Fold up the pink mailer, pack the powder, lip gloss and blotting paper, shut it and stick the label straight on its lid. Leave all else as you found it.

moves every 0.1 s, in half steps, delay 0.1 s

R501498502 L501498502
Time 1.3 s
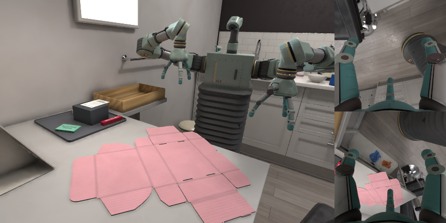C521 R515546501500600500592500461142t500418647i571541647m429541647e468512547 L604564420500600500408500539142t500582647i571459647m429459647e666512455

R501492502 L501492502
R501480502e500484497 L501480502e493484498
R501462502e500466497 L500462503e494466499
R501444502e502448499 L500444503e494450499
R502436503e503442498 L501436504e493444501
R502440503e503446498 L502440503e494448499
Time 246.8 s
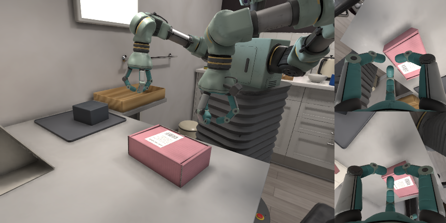C521 R474550435494600493598505479018t500483632i515509632m485509632e479484509 L532555378500600499426499433024t500520633i517490633m483490633e602476368

L404562595497548502500
L408562591497548502500
L415564583498544504500
L428564573498536501500
L448562553500522503500
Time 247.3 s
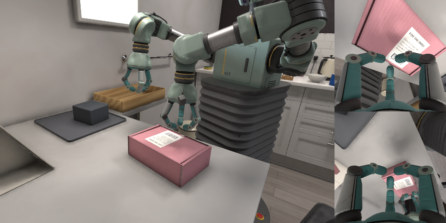C521 R473550435494600493598504479018t500483632i515509632m485509632e479484510 L512569397498600497407497462024t500520633i517490633m483490633e578484377

L467554533
L485544517
L495534506
L501520502500500500500
hold
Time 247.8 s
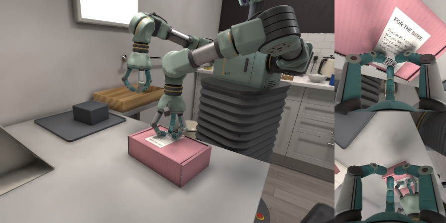C521 R473550435494600493598504479018t500483632i515509632m485509632e479484510 L506580403497600497405497468024t500520632i517490632m483490632e568492381

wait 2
Li500500501
hold
L504496499t500500501m499500501
L503480500
L493472488i501500501
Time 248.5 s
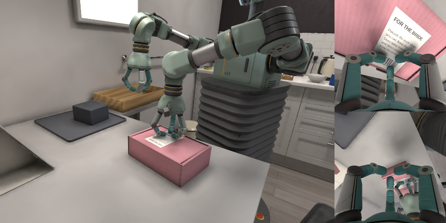C521 R473550435494600493598504479018t500483632i515509632m485509632e479484509 L506580403498600497405497469024t500520633i517490632m483490632e568493381

L476472468
L459484451
L453496443
L459506451
L477516470
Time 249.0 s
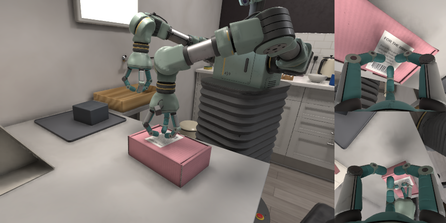C521 R473550435494600493598504479018t500483632i515509632m485509632e479484510 L499577395498600498405497469025t500520633i518490633m482490633e566493383

L491520489
L500518500
L501512502
Li499500500
L503508500
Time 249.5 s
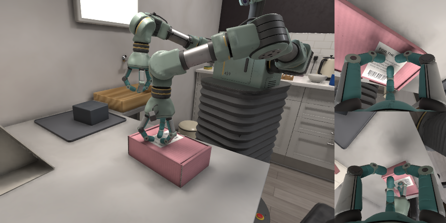C521 R474550435494600493598505479018t500483632i515509632m485509632e479484510 L496579392497600497405497468024t500520633i518490632m483490632e564496384

L502506499
L499504496t500501500
L497502492
L495488491i501501501m500500501
L499464493
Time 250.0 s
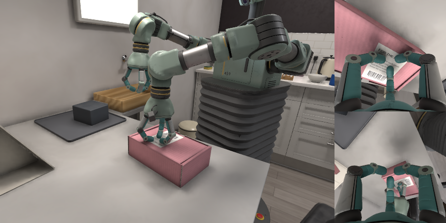C521 R473550435494600493598504479018t500483632i515509632m485509632e479484509 L496579391498600497405497469024t500520632i516490632m483490632e564497384

L522442486t500503501i504499501m497499501
L557430469t500502500i503498500m498499500
L589432449t500504500i504497499m496498499
L606436438e597446445
L611438434t500505500i504497500m496497500
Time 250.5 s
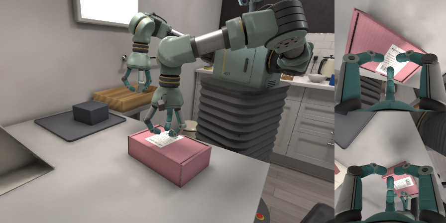C521 R473550435494600493598504479018t500483632i515509632m485509632e479484510 L504568385497600497405497469031t500524633i521488632m480488632e571489380

L610438436
L610438436t500505500i504498500m495497500
L608438437
L589448449
L555468470m499500500
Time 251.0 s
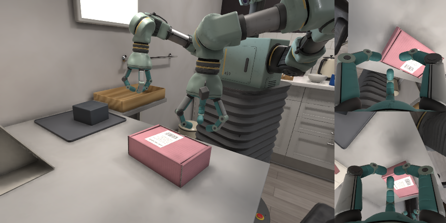C521 R473550435494600493598504479018t500483632i515509632m485509632e479484510 L527556370497600497405496469044t500530632i525485632m474485632e595479369

hold
hold
hold
L500496503
hold
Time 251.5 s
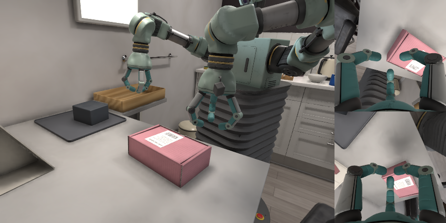C521 R473550435494600493598504479018t500483632i515509632m485509632e479484509 L531553367498600497405497469045t500531632i526485632m473485632e602477368

hold
hold
hold
hold
hold
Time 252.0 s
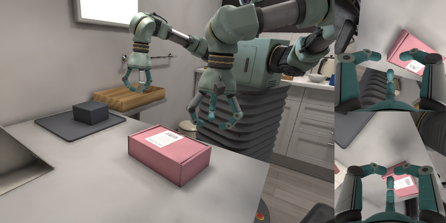C521 R474550435494600493598505479018t500483632i515509632m485509632e479484510 L532553367498600497405497469045t500531632i526485632m473485632e602477368

hold
hold
hold
hold
hold
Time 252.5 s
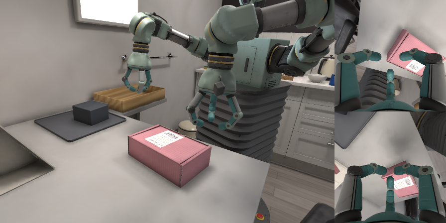C521 R474550435494600493598504479018t500483632i515509632m485509632e479484510 L532553367498600497405497469045t500531632i526485632m473485632e602477368

done
